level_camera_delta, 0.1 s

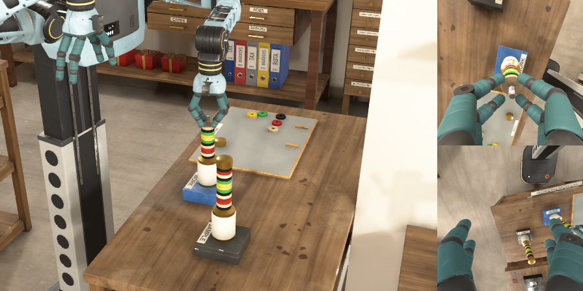R -287 501 1304, 0 100 0, 52 0 85, 112, tips 19 -66 131, 19 66 131, -19 66 131, -19 -66 131. L -20 723 1498, -2 100 -5, -99 -1 12, 17, tips 19 18 130, 19 -15 130, -19 -16 130, -19 16 130. Base. Camera 953, 0 47 88, 100 -1 0

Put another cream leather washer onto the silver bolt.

R500500500500500500500t500500500i500500500m500500500r500500500 L500493501500503500517t499507500i500490501m500490501r500508500 B500500500
